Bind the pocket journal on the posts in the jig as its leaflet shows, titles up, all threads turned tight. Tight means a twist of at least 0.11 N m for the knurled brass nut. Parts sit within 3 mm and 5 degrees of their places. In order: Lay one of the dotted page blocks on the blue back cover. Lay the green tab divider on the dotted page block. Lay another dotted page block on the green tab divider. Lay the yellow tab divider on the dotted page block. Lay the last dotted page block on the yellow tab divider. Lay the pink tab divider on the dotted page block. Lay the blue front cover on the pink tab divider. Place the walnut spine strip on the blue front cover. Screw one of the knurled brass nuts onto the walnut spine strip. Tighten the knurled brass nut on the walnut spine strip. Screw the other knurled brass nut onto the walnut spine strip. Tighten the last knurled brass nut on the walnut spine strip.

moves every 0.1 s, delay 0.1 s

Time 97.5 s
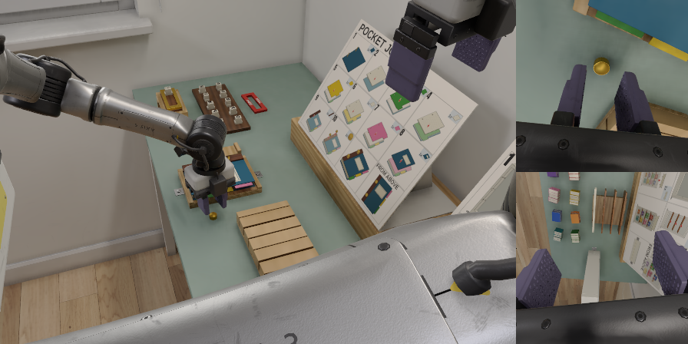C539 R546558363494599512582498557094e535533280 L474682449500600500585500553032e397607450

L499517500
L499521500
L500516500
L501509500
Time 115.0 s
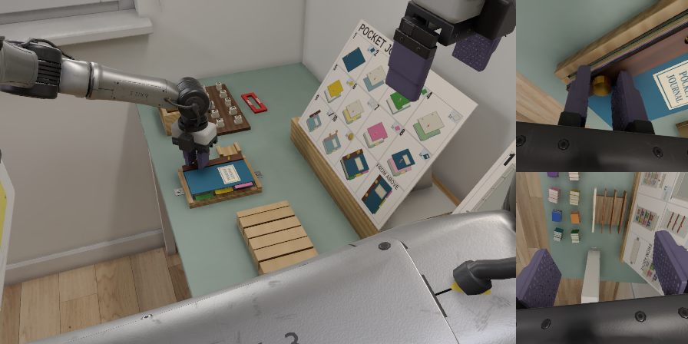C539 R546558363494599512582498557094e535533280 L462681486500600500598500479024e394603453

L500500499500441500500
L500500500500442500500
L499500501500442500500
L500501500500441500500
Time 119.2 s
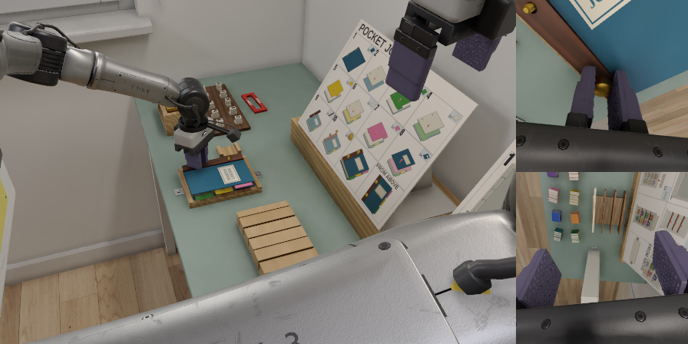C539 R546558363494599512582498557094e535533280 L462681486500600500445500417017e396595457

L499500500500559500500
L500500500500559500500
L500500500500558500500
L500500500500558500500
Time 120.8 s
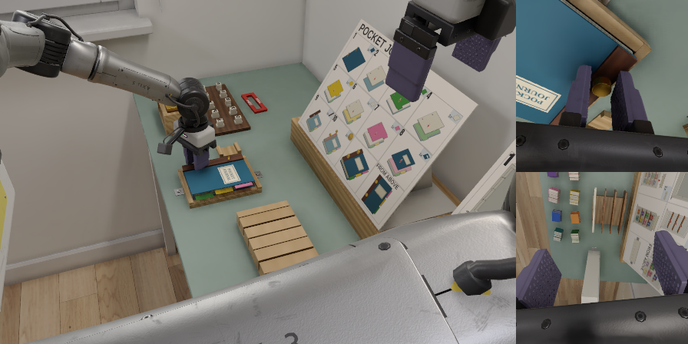C539 R546558363494599512582498557094e535533280 L462681486500600500417500555024e398591459

L500500500500441500500
L500500500500441500500
L500500500500442500500
L500500500500442500500e497507496
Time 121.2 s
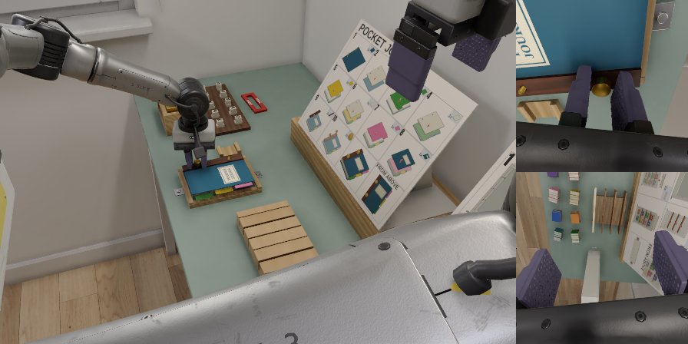C539 R546558363494599512582498557094e535533280 L462681486500600500403500476024e397593458

L500500500500441500500
L500500499500441500500
L500500500500441500500
L500500501500442500500
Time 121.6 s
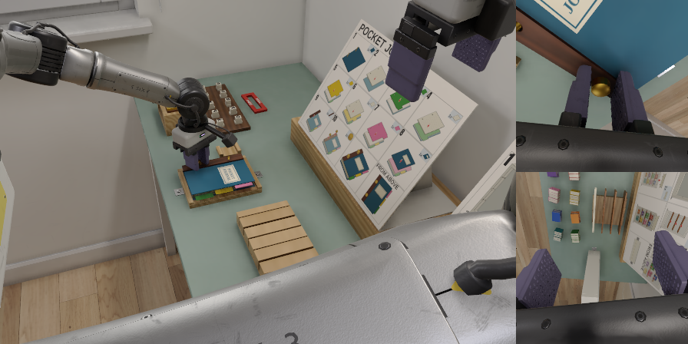C539 R546558363494599512582498557094e535533280 L462681485500600500452500412024e396595457

L500500500500442500500
L500500500500441500500
L500500500500441500500e497509495
L500500500500442501500
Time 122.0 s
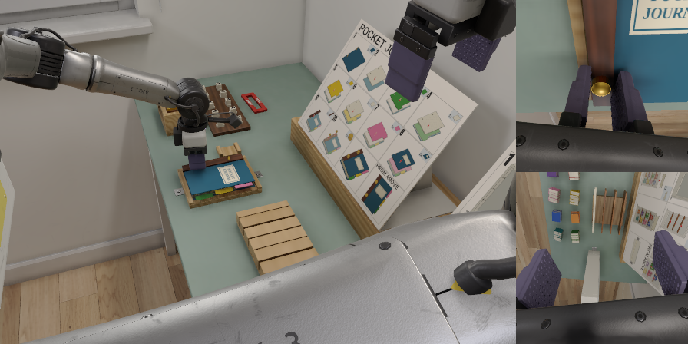C539 R546558363494599512582498557094e535533280 L462681486500600500532500405024e395598456

L500500499500442501500
L500500500500441500500
L500500500500441500500
L500500500500441500500e498512493
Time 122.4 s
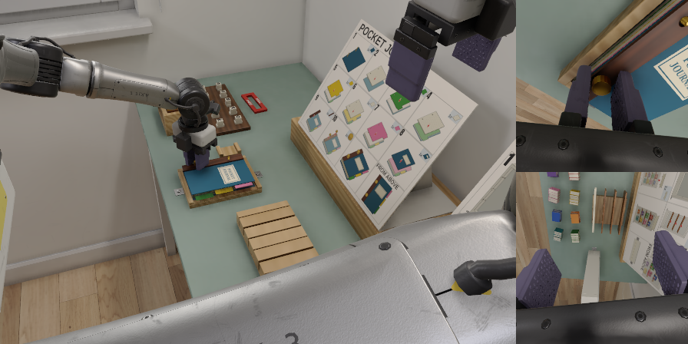C539 R546558363494599512582498557094e535533280 L462681486500600500592500460024e395601454

L500500500500442500500
L500501500500442500500
L500500500500442500500
L500500500500441500500
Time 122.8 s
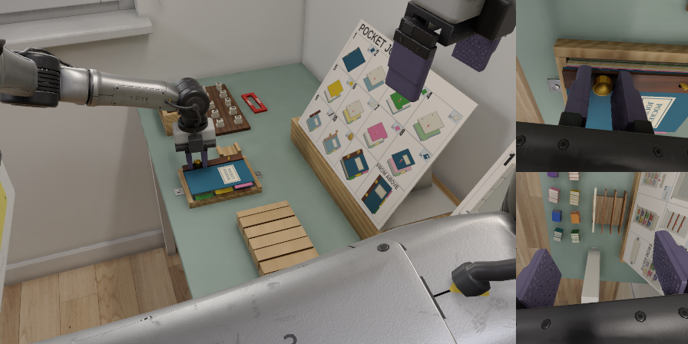C539 R546558363494599512582498557094e535533280 L462681486500600500592500540024e394606450

L500500500500441501500e500515488
L500500500500441501500
L501500500500442500500
L500500500500442500500
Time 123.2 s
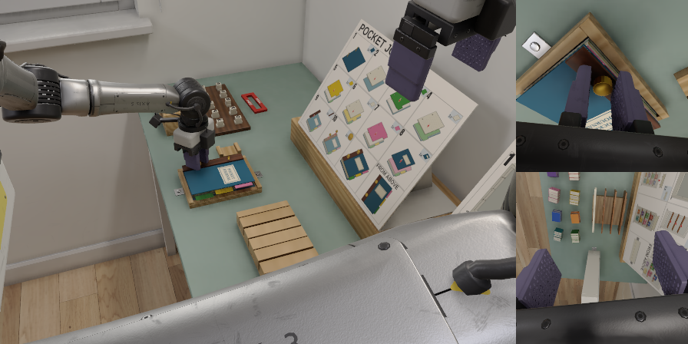C539 R546558363494599512582498557094e535533280 L462681486500600500533500595024e394612446

L500500500500442500500
L500501500500445500500e505519484
L500501500500464500500
hold
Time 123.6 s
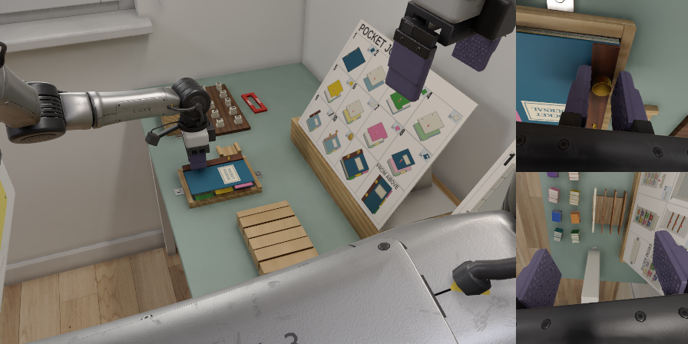C539 R546558363494599512582498557094e535533280 L462681485500600500463500593024e396619440

hold
L500499501500500500476
hold
hold
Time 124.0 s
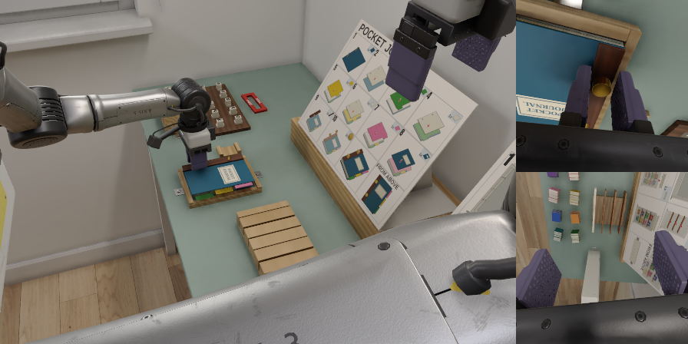C539 R546558363494599512582498557094e535533280 L462681486500600500461500592024e396619440

hold
hold
hold
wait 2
L500500500500523500500
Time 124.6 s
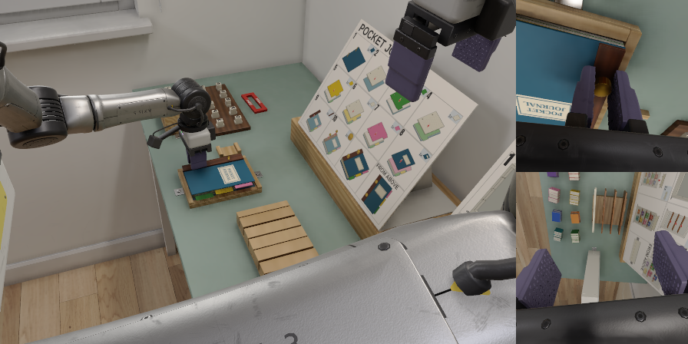C539 R546558363494599512582498557094e535533280 L462681486500600500461500592017e396619440

L500500500500546500500
L500500500500558500500
L500500499501558500500
L500500499501559500500
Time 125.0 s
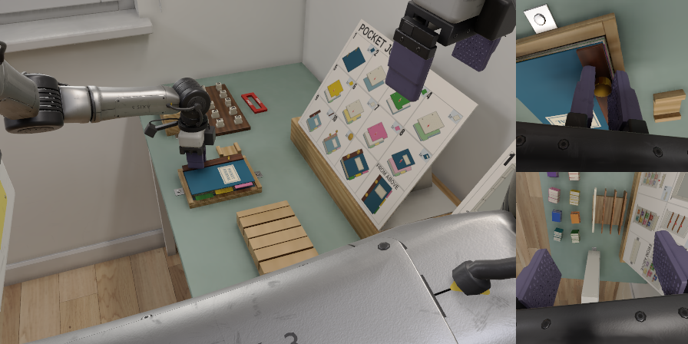C539 R546558363494599512582498557094e535533280 L462681486500600500531500595017e394612446

L500500499500559500500
L500500499500558500500e500488509
L500500499500558500500
L500500499500559500500
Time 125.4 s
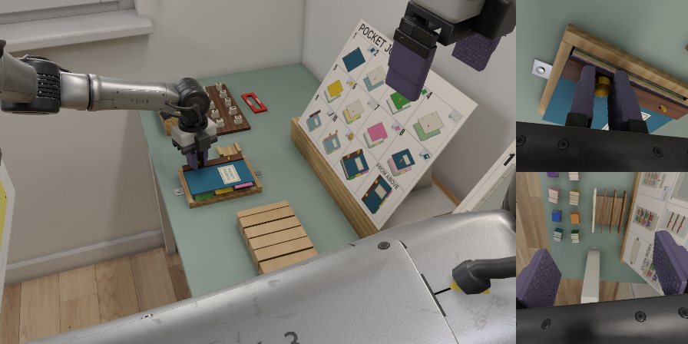C539 R546558363494599512582498557094e535533280 L462681486500600500591500542017e394607450

L500500499500559500500
L500500499500558500500
L500500499500559500500
L500500499500559500500
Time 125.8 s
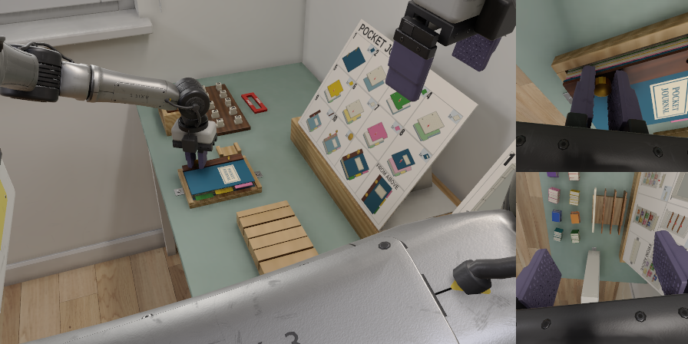C539 R546558363494599512582498557094e535533280 L462681486500600500596500471017e395603453

L500500499500559500500
L499500499500558500500e501494504
L499500499500558500500
L499500499500559500500
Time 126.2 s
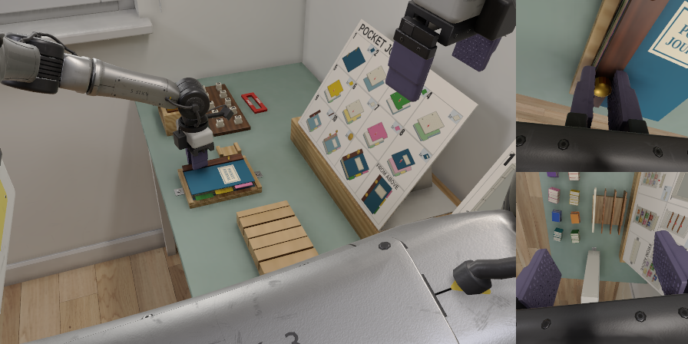C539 R546558363494599512582498557094e535533280 L462681486500600500534500406017e395598455

L499500499500559500500
L499500499500559500500
L499500499500558500500
L499500499500558500500
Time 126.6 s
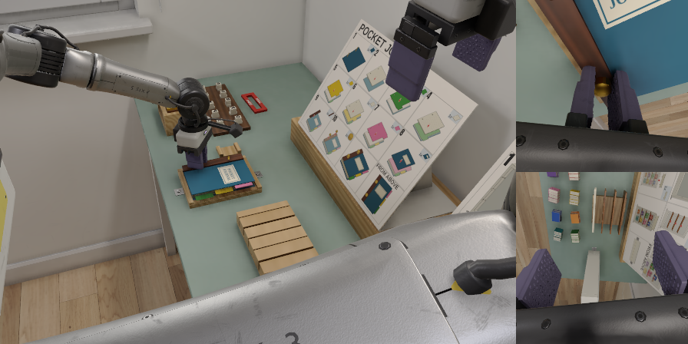C539 R546558363494599512582498557094e535533280 L462681486500600500454500411017e396595457

L499500500500559500500
L499500500500559500500
L500500500501559500500
L500500500501559500500
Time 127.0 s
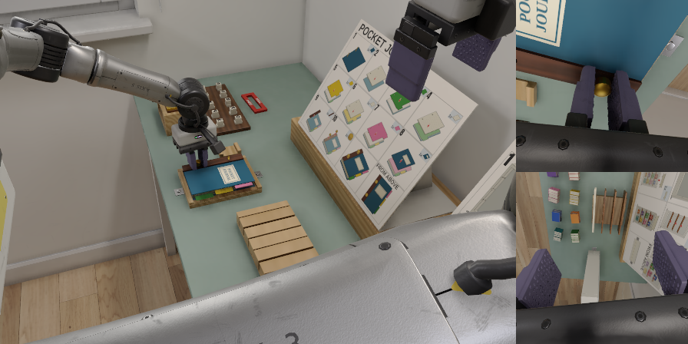C539 R546558363494599512582498557094e535533280 L462681486500600500403500474017e398593458

L500500500500559500500
L500500500500558500500
L500500500500558500500e501498501
L500500500500559500500
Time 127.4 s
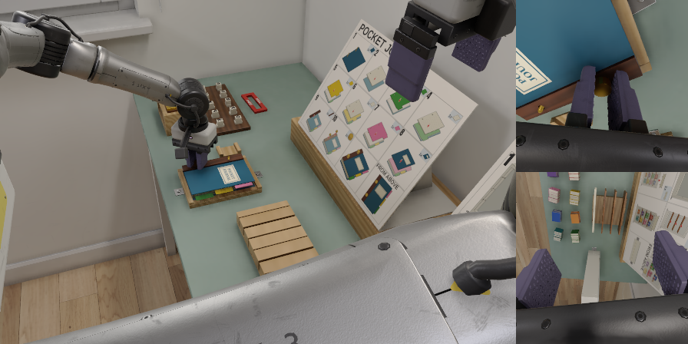C539 R546558363494599512582498557094e535533280 L462681486500600500415500553017e398591459

L500500500500555500510
L500500500500536500507
hold
hold
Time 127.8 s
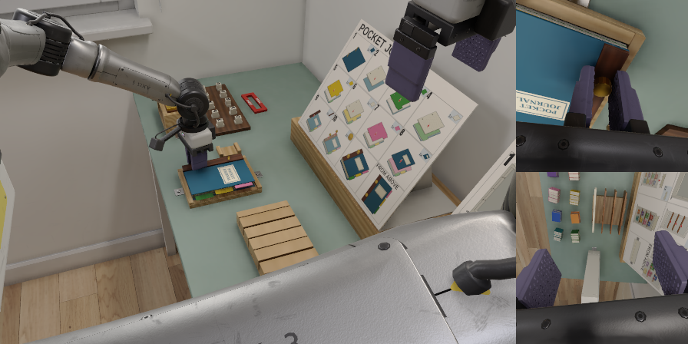C539 R546558363494599512582498557094e535533280 L462681486500600500454500589027e399590460

L500500500500496500500
L500500500500478500500
L500500500500458500500
L500500499500447500500
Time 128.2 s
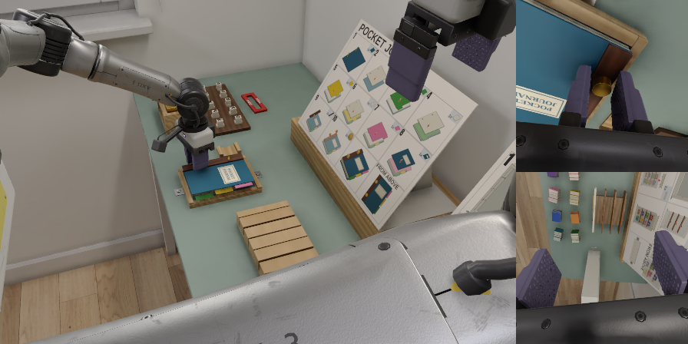C539 R546558363494599512582498557094e535533280 L462681486500600500430500572024e398591459

L500500500500444500500
L500500500500444500500e497506497
L500500500500444500500
L500500499500444500500
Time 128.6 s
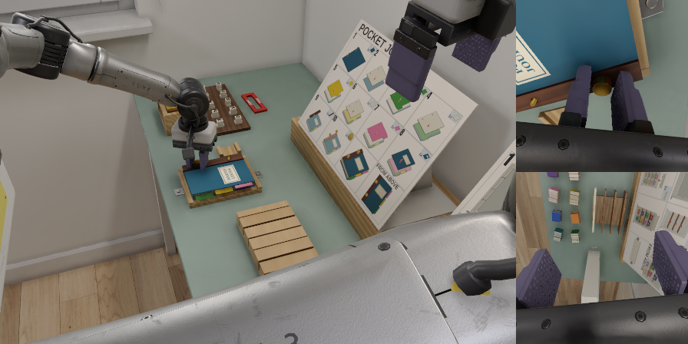C539 R546558363494599512582498557094e535533280 L462681485500600500400500501024e397593459

L500500500500443500500
L500500501500443500500
L499500500500444500500
L500500500500444500500
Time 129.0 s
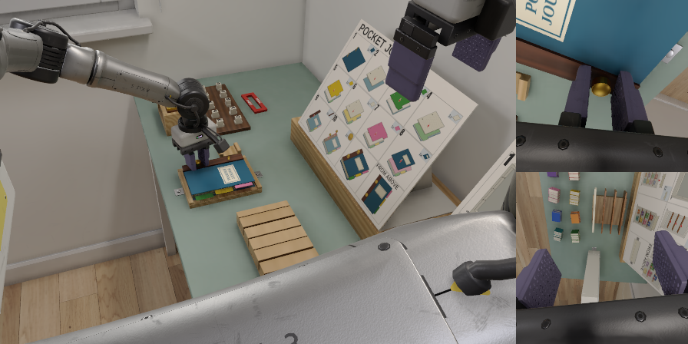C539 R546558363494599512582498557094e535533280 L462681486500600500429500429024e397594458

L500500500500444500500e498508496
L500500500500444500500
L500500500500444500500
L501500500500444500500
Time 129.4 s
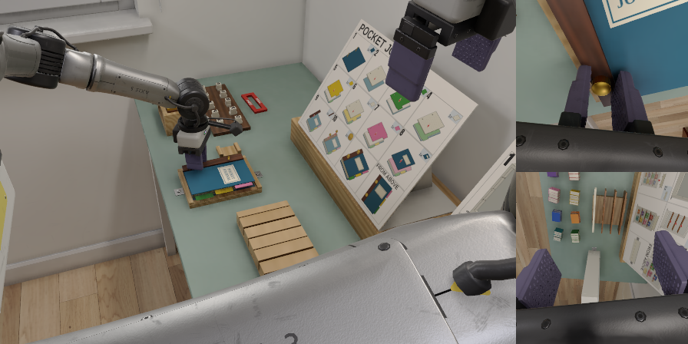C539 R546558363494599512582498557094e535533280 L462681486500600500501500400024e396597456

L500500500500444500500
L500500500500444500500
L500500500500443500500e498510494
L500501500500443500500
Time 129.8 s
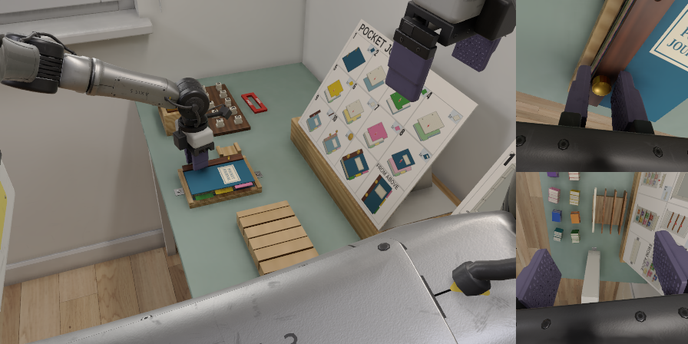C539 R546558363494599512582498557094e535533280 L462681486500600500572500430024e395600454

L499500499500444500500
L500500500500444500500
L500500500500447500500
L500500500500466500500
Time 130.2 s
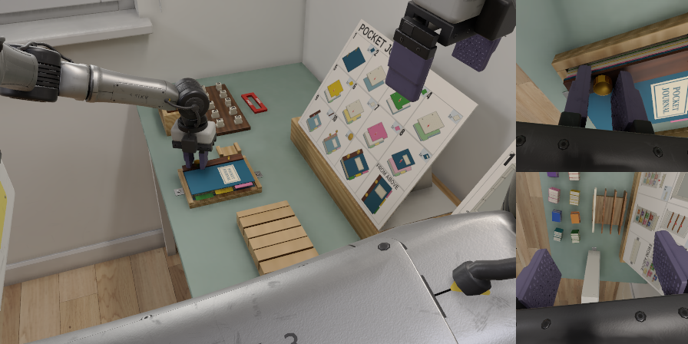C539 R546558363494599512582498557094e535533280 L462681486500600500600500501024e394603452

L500500500500486500500
hold
L500500500500500500476
L500500500
hold
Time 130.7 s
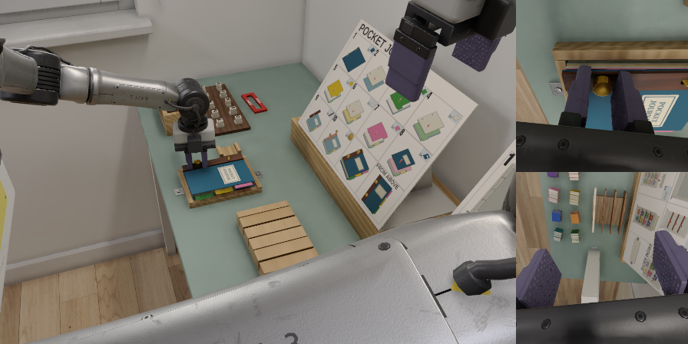C539 R546558363494599512582498557094e535533280 L462681485500600500599500514024e394604452

hold
hold
hold
hold
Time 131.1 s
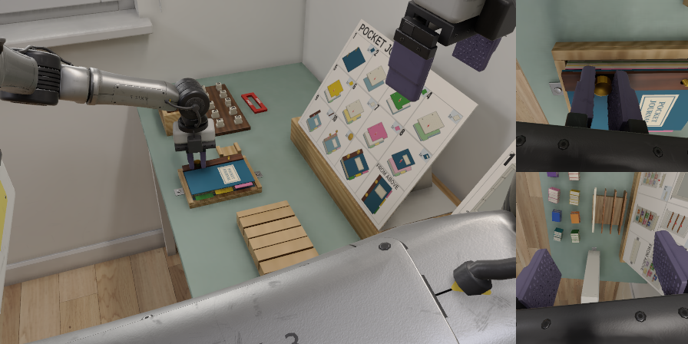C539 R546558363494599512582498557094e535533280 L462681486500600500599500513017e394604452

hold
L500500500500520500500
L500500500500539500500
L500500500500549500500e501494504
L500500500500550500500
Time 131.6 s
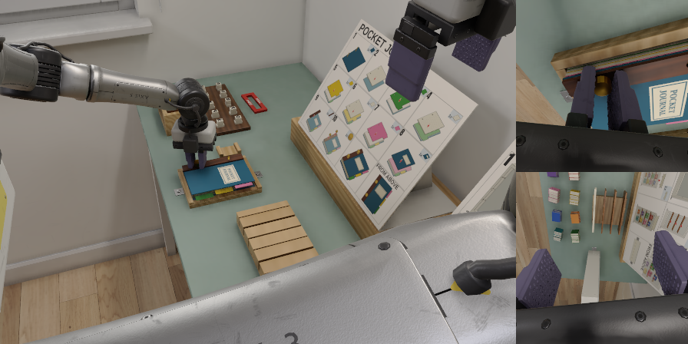C539 R546558363494599512582498557094e535533280 L462681486500600500596500470017e395602453

L500500500500550500500
L500500500500550500500
L500500500500550500500
L500500500500550500500
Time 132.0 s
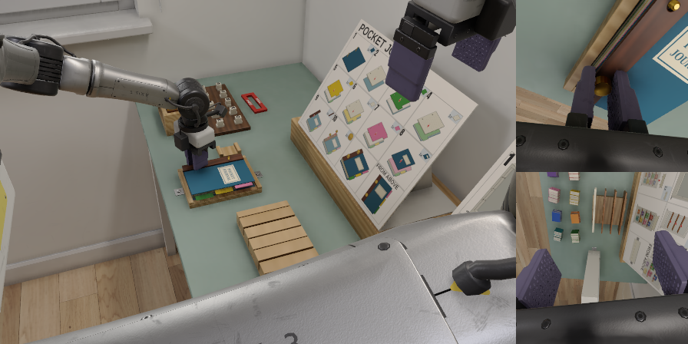C539 R546558363494599512582498557094e535533280 L462681486500600500561500421017e395600455

L500500499500550500500
L500500499500550500500
L500500499500551500500
L501500499500548500500
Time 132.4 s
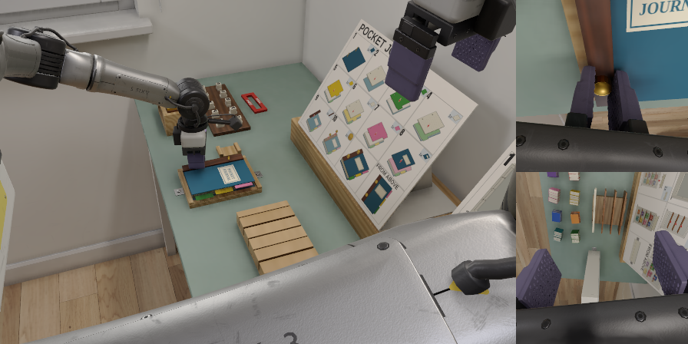C539 R546558363494599512582498557094e535533280 L462681486500600500487500401018e396596457

L501500499500531500500
hold
L499500499500502500500
hold
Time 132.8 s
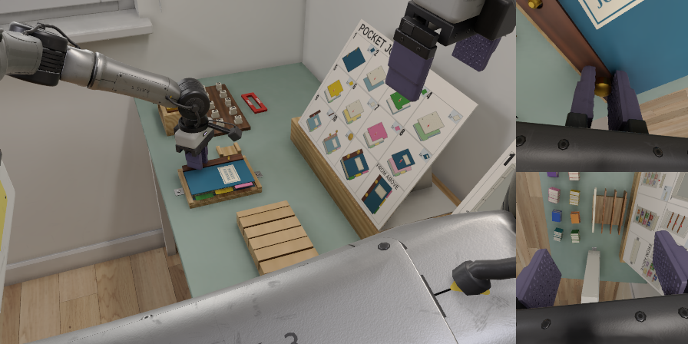C539 R546558363494599512582498557094e535533280 L462681486500600500460500408017e397595457

L499500499500503500500
L499500499500517500500
L500500499499532500500
L500500499499541500500
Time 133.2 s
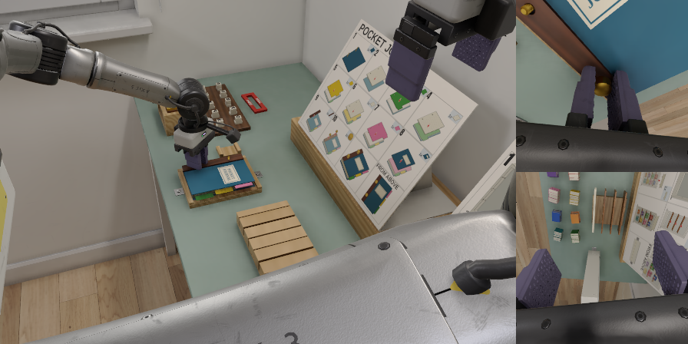C539 R546558363494599512582498557094e535533280 L462681486500600500441500419017e397594458

L500500499500544500500
L499500500500544500500e500499500
L499500500500542500500
L499500500500527500500
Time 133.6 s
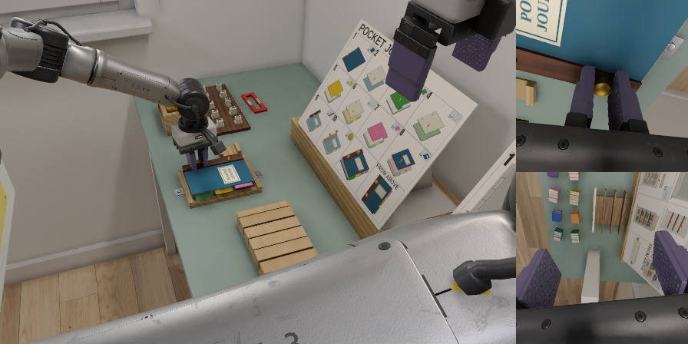C539 R546558363494599512582498557094e535533280 L462681486500600500406500467017e397594458

L500500500500511500500
hold
hold
L500500500500517500500
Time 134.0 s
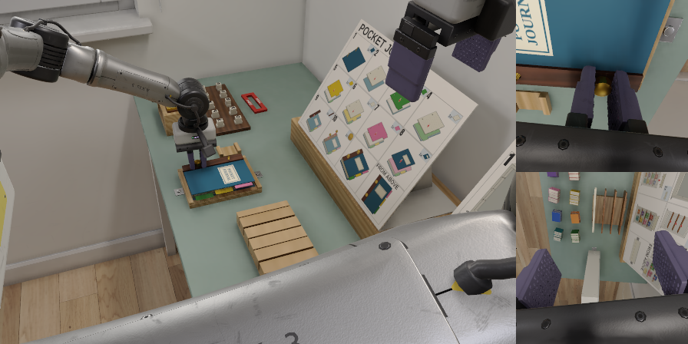C539 R546558363494599512582498557094e535533280 L462681486500600500403500476017e397593458

L500500500500534500500
L500500500500543500500
L500500500500544500500
L500500500500544500500
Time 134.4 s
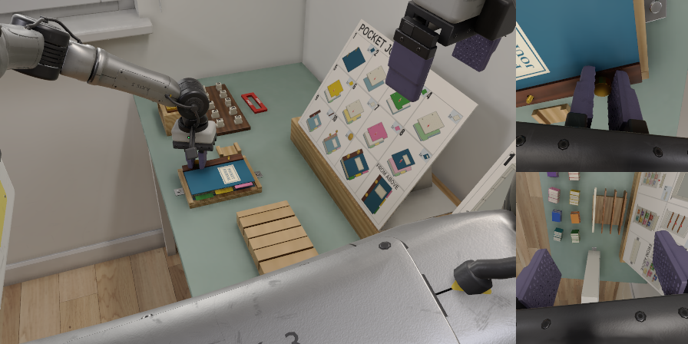C539 R546558363494599512582498557094e535533280 L462681486500600500404500528018e398592459

L500500500500541500500
L500500500500527500500
hold
hold
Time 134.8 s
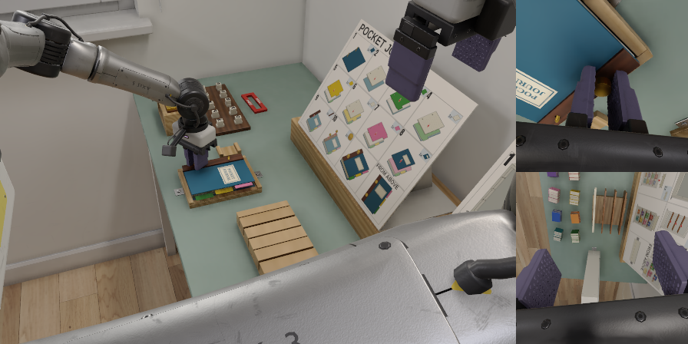C539 R546558363494599512582498557094e535533280 L462681486500600500422500563016e398591459

hold
L500500500500523500500
L500500500500542500514
L500500500500535500500
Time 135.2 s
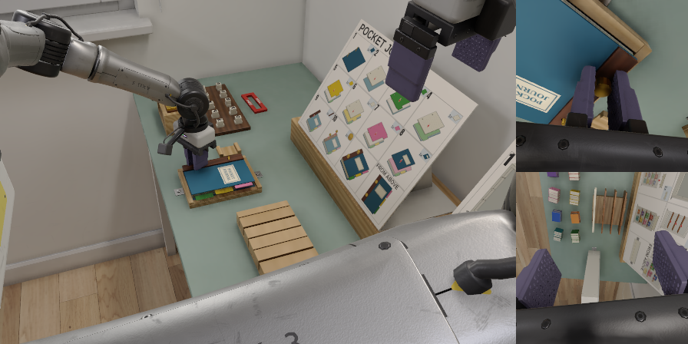C539 R546558363494599512582498557094e535533280 L462681486500600500443500582017e399591460

L501500499500515500500
hold
hold
hold
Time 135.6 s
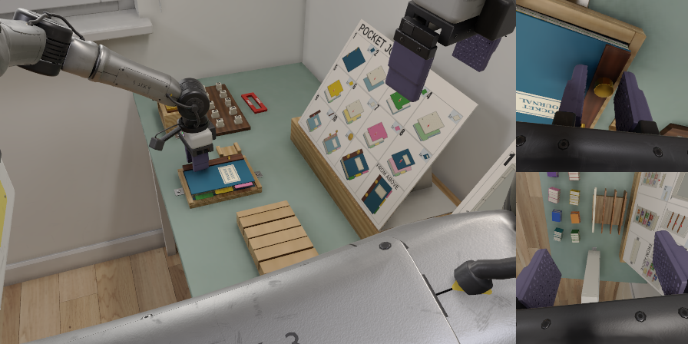C539 R546558363494599512582498557094e535533280 L462681486500600500454500589030e399590460

L499498500
L500490500
L500481499500498500503
L501473495500490500500
L502472488500480500500
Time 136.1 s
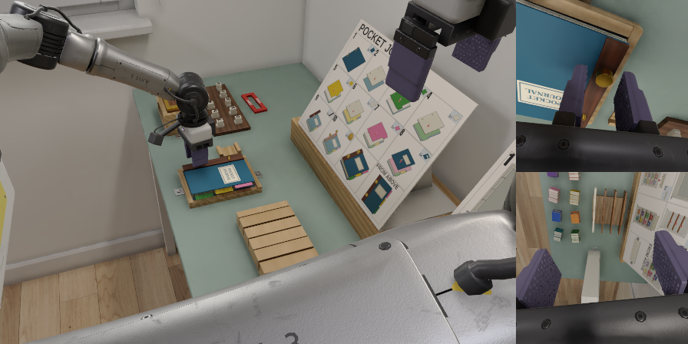C539 R546558363494599512582498557094e535533280 L462675485500600500449500586031e397585461

L506481475500470500500
L509494463500464500500
L511502455500461500500
L510503454500460500500
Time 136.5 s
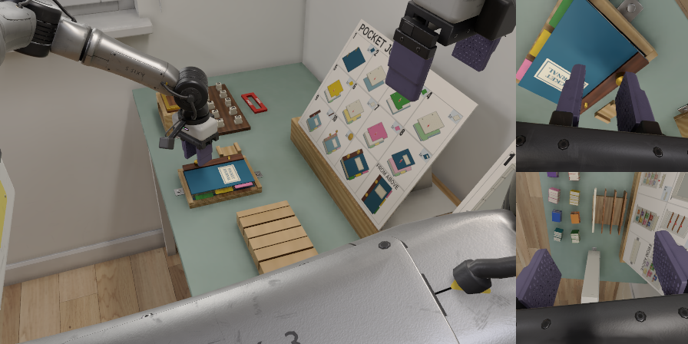C539 R546558363494599512582498557094e535533280 L465670471500600501416500554033e395583462

L511502455499459500500e500517494
L511502456499459500500e501521492
L511502455500459500500
L511502455500460500500
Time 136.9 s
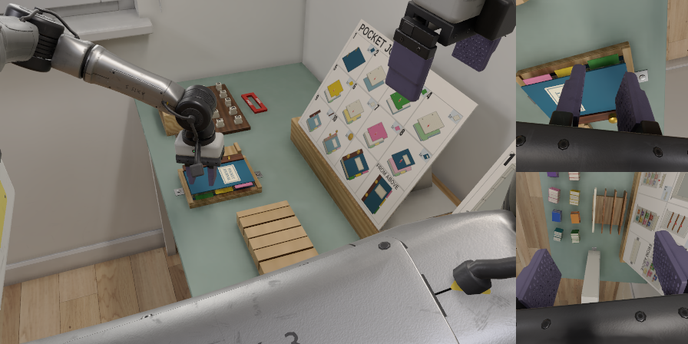C539 R546558363494599512582498557094e535533280 L470671453500600500400500499033e396591459

L510502455500460500500
L510502456500460500500
L510502455500459500500
L511502455500459500500
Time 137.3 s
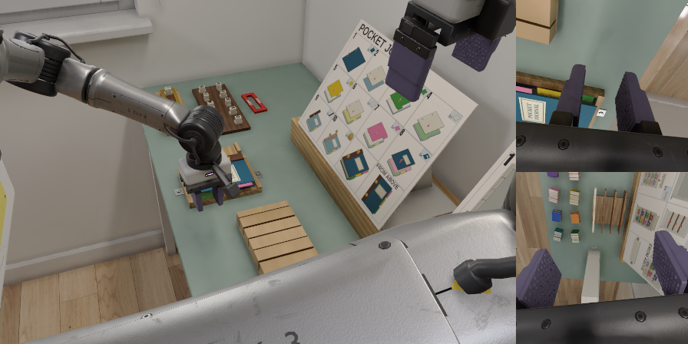C539 R546558363494599512582498557094e535533280 L474672435500600500416500446033e398602453

L511502455500459500500
L511502456500460500500e508539472
L511502456500460500500
L510503455500460500500
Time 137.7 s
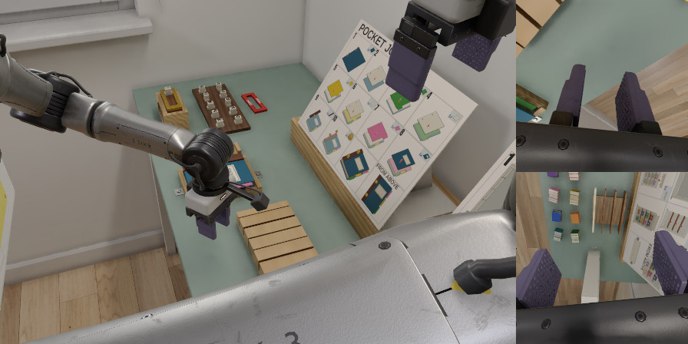C539 R546558363494599512582498557094e535533280 L478672417500600500458500409033e402618442

L510504456500460500500
L510506458500460500500
L508514465500461500500e509525468
L506521473500465500500e508516479
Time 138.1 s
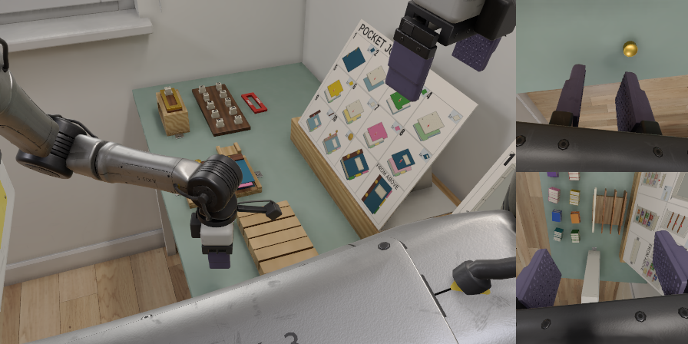C539 R546558363494599512582498557094e535533280 L482675399500600500513500401033e406631428

L504521483500473499500e506508489
L503517489500481500500e503506491
L501510495500490500500
hold
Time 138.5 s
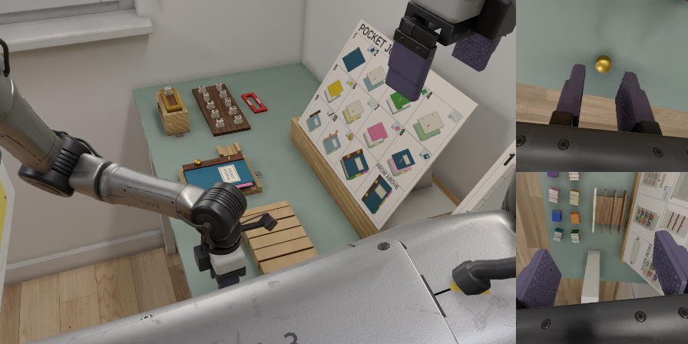C539 R546558363494599512582498557094e535533280 L483682394500600500542500409033e407634423

hold
hold
hold
hold
L501509500
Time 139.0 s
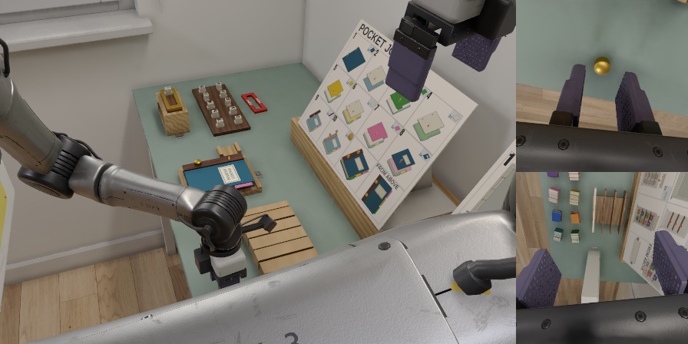C539 R546558363494599512582498557094e535533280 L483683394500600500542500409033e407634423

L501517500
L501520499
L500516500
L500510500
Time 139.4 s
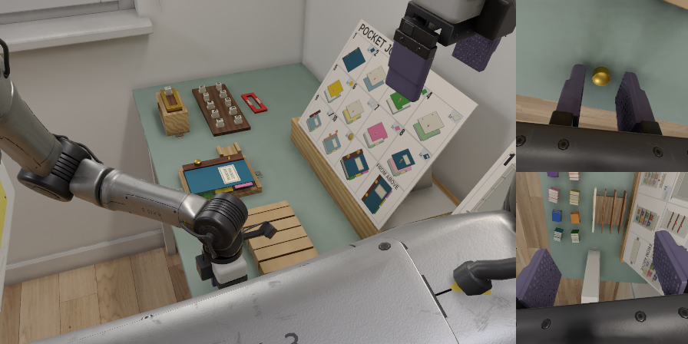C539 R546558363494599512582498557094e535533280 L484689394500600500542500409033e407635422

hold
hold
L500499500500500500467
hold
hold
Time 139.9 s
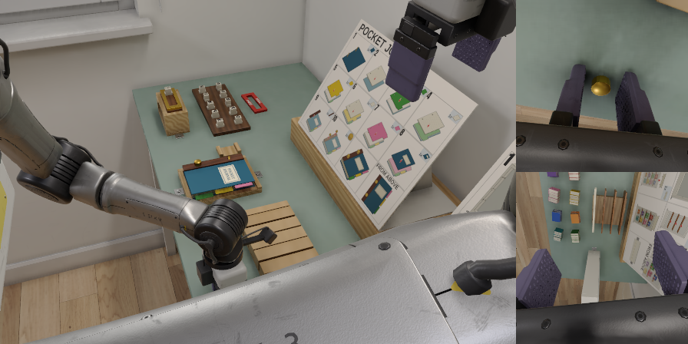C539 R546558363494599512582498557094e535533280 L484690394500600500542500409033e407635422

hold
hold
hold
hold
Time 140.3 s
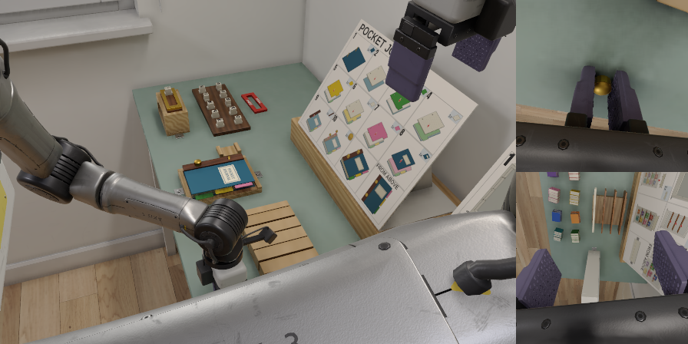C539 R546558363494599512582498557094e535533280 L484690394500600500542500409017e407635422

hold
L500490500500496500500
L500478501500490500500
L500465504500480500500e498496506
L500460510500471500500e501489518
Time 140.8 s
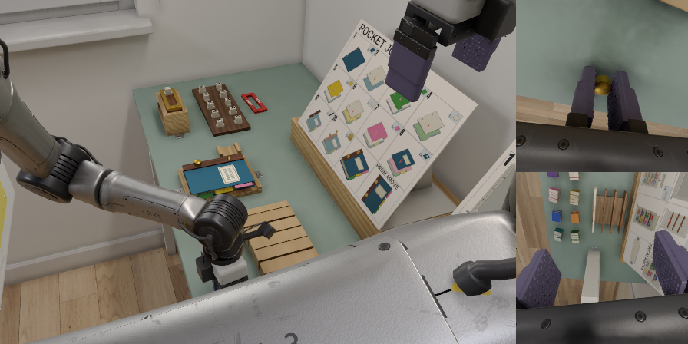C539 R546558363494599512582498557094e535533280 L484684394500600500550500413017e407634422

L499469527500465500500e498484524
L499483546500463500500
L498495556500463500500
L498500557500464500500
